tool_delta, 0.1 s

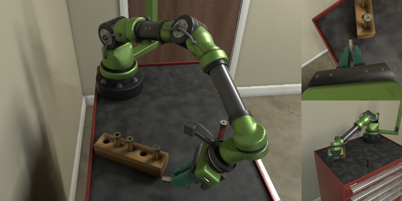R 67 598 450, -58 79 20, 32 0 95, 15. Camera 651, 0 62 78, 100 0 0

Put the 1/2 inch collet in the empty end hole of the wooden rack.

R509500485504485493485
